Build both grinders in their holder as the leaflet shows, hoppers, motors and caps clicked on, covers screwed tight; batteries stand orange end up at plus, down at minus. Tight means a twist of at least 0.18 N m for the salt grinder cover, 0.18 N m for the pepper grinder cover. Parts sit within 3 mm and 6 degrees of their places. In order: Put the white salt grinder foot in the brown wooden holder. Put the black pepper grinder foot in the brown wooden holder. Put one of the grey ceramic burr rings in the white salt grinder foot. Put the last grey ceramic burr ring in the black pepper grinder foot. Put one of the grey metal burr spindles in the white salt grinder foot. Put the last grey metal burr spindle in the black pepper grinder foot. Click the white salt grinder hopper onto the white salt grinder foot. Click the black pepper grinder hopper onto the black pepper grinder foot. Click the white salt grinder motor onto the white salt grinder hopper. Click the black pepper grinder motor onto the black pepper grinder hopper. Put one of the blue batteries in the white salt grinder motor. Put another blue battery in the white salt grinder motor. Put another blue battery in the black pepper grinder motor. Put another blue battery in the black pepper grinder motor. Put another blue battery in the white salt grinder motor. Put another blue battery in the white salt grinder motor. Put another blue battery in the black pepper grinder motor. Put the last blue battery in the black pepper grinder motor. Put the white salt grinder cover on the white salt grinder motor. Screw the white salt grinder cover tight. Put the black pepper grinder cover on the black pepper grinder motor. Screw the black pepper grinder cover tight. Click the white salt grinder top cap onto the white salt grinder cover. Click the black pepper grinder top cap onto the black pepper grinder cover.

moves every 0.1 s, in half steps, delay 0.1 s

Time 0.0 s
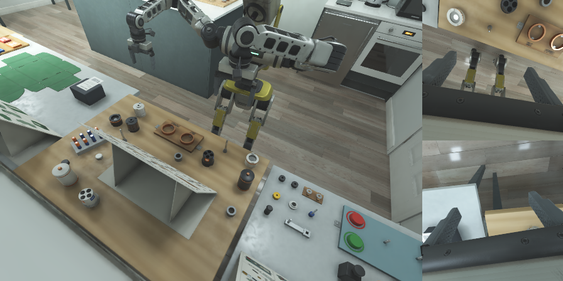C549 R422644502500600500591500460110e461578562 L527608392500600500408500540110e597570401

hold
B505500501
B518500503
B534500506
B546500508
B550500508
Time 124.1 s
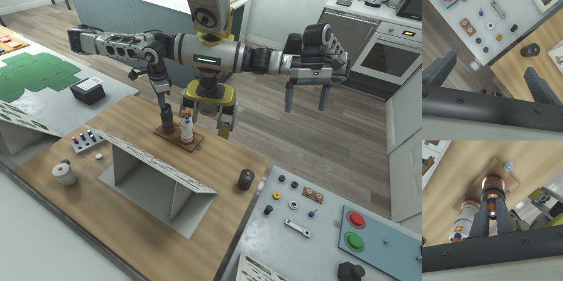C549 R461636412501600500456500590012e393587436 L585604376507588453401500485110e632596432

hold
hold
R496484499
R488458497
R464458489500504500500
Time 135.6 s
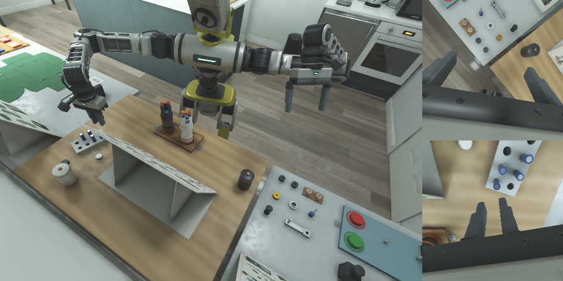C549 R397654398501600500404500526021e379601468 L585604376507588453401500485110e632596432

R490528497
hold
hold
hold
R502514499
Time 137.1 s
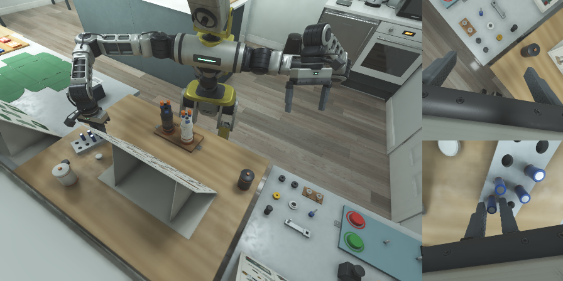C549 R395669398499600500403499524021e379605467 L585604376507588453401500485110e632596432

hold
hold
R500494500
R504466499499498498500
R515436500
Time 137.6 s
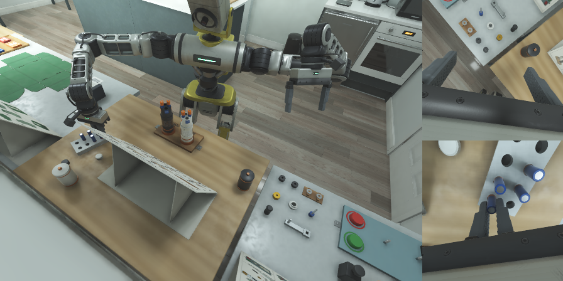C549 R395668398500600500403500524012e379605467 L585604376507588453401500485110e632596432

R547428503501492498500
R582432505501488498500
R602440507501484498500
R606446508501482496500e507480462
R608448507502482494500e512472451
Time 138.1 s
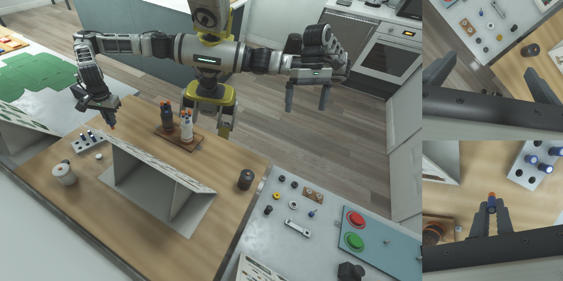C549 R413650399502600499401502514012e379602464 L585604376507588453401500485110e632596432

R608450507500480494500
R608450507500480494500
R610450508500480494500
R610450508502478494500
R608452509502478494500
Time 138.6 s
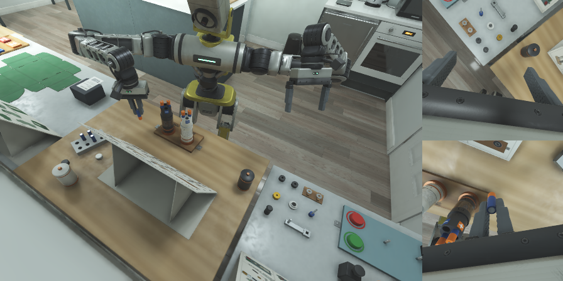C549 R443636401506600500400506495012e384595449 L585604376507588453401500485110e632596432

R608452507502480494500e551458427
R608452507501482496500
R610452508499482496500
R606458508500484494500
R588476507501488496500
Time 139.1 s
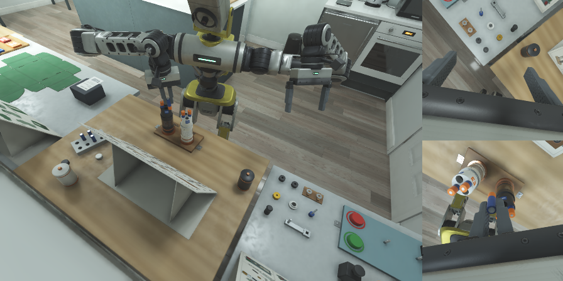C549 R473623403510600502403510477012e399584429 L585604376507588453401500485110e632596432

R563498504501492498500e545484467
R533504501
R510502501
hold
hold
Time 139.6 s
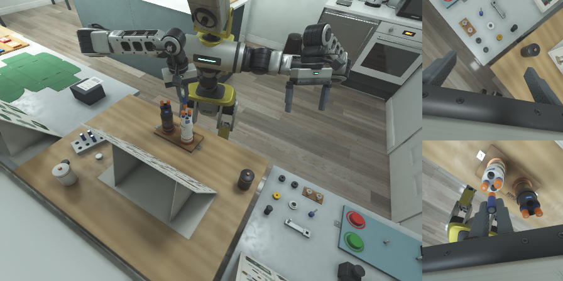C549 R484622404511599503405511472012e410580421 L585604376507588453401500485110e632596432

R500516500501500498500
R500532500
R500538500
R501532498
R500522500
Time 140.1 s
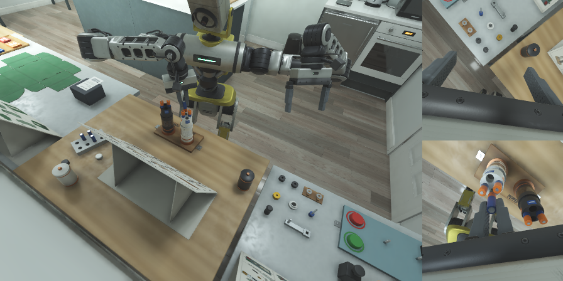C549 R484628404512599504405512473012e409584420 L585604376507588453401500485110e632596432

R500512500
R498506499
R496504499
R498506499498500508500
R502510501495500515500
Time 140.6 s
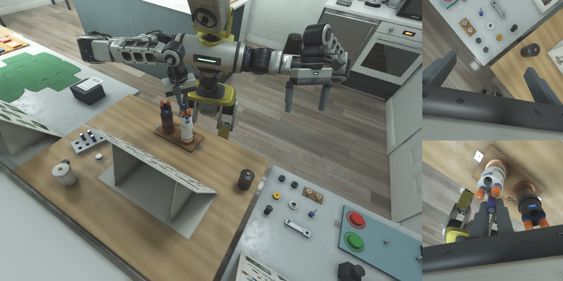C549 R484631404511599503405512473012e408586420 L585604376507588453401500485110e632596432

R506516502495500517500
R506520502496500513500
R502520501e512496493
R500516500
R500508500
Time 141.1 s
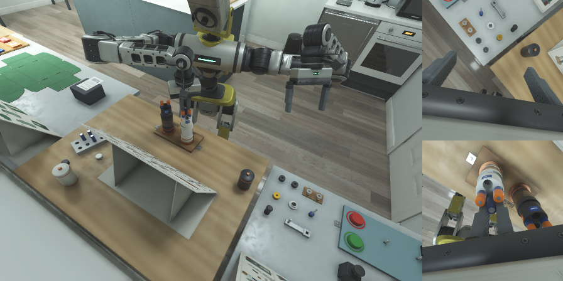C549 R485636404500600500404500472012e414583417 L585604376507588453401500485110e632596432

hold
hold
R500500500500500500514
R500500500500500500509
hold
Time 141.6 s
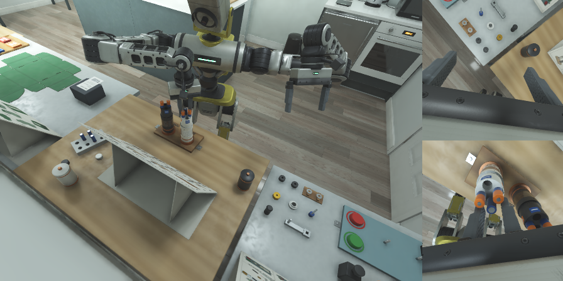C549 R485636404500600500404500472024e414584417 L585604376507588453401500485110e632596432

hold
R496482499
R490450499500502500500
R460446494500508500500
R418476488500514500500e435500550
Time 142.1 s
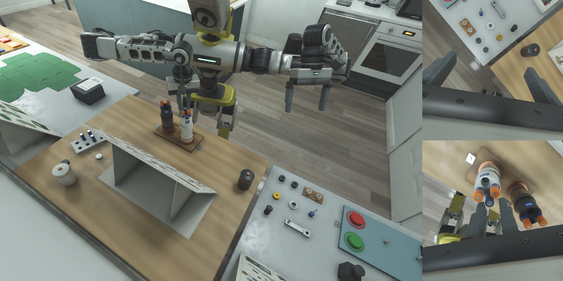C549 R483629404500600500404500473021e413582418 L585604376507588453401500485110e632596432

R386506483500518500500e416520567
R378522483500522500500e418532574
R380530483500524500500e428538575
R382532482499526502500e439536574
R382534482499526502500e449534573
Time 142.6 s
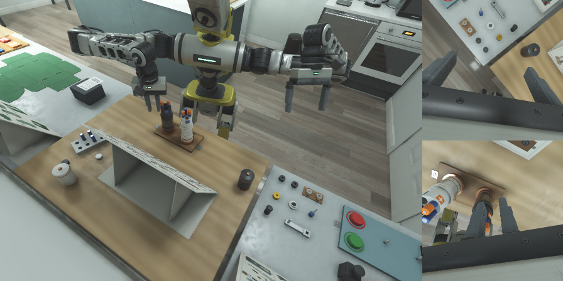C549 R453633399501600500400501493021e393587435 L585604376507588453401500485110e632596432

R382534482499526502500e458530571
R382536482499528502500
R382536482500528500500
R382536482500526500500
R382538482499526502500
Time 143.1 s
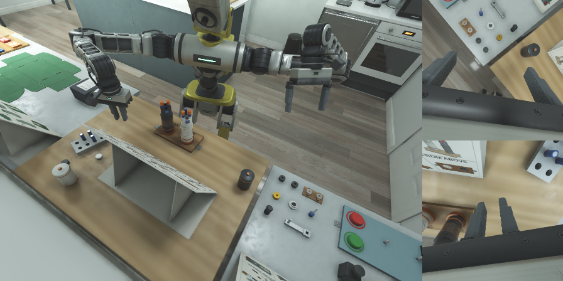C549 R420642395501600500402501518021e382596454 L585604376507588453401500485110e632596432

R384542482499524502500
R388548484499522502500
R404552486499518502500
R431556488500514500500e499510502
R459544492499510502500e501502498
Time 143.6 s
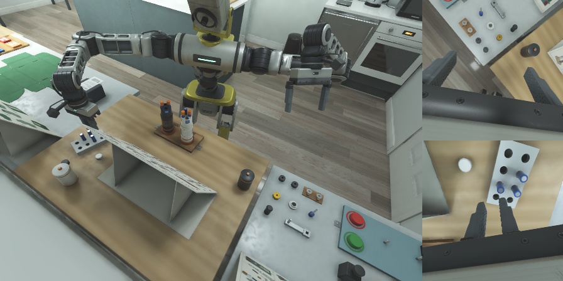C549 R392655391500600500407500538021e380601462 L585604376507588453401500485110e632596432

R485522495499504502500
hold
hold
hold
hold
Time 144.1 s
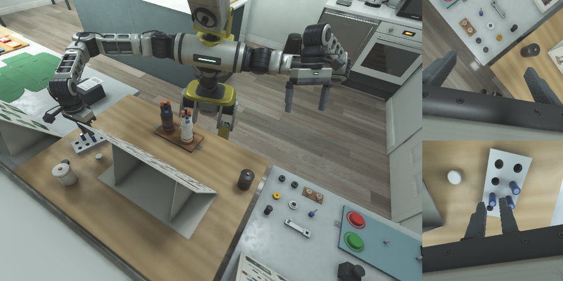C549 R388659390500600500409500540021e380602462 L585604376507588453401500485110e632596432

R502514499
R502528499
R500538500
R500538500
R500530500
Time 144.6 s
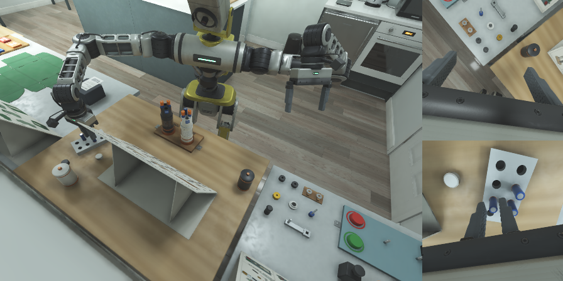C549 R388666390500600500409500540021e380603461 L585604376507588453401500485110e632596432

R500518500
R500508500
hold
hold
R500500500500500500486
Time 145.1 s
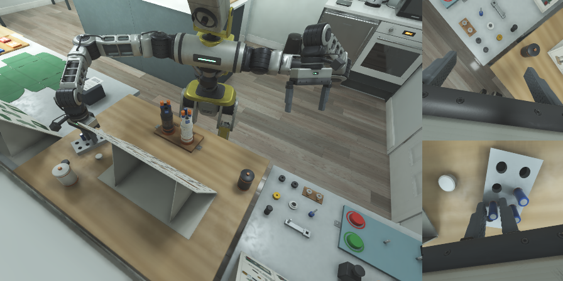C549 R388669390500600500409500540021e380604461 L585604376507588453401500485110e632596432

hold
hold
hold
R502494501
R502466499
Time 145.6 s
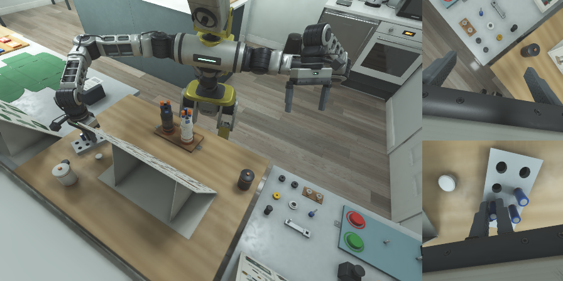C549 R388669390500600500409500540012e380604461 L585604376507588453401500485110e632596432

R511436499498496499500
R541424502499492498500
R572426505501486498500
R593434504501482498500
R601442505499480496500e507478477
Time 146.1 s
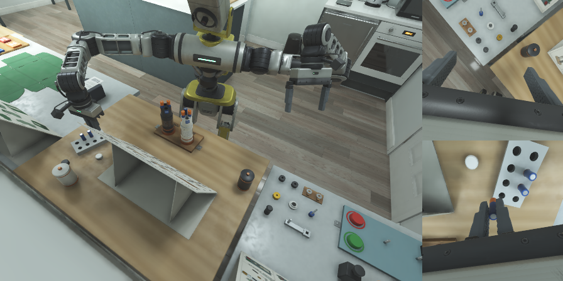C549 R399652390501600499406501533012e380601461 L585604376507588453401500485110e632596432

R605448504499478496500e509476469
R607450505501478496500e514476458
R609452505502476494500e518476453
R609454505500476494500e524474449
R609456505500476494500
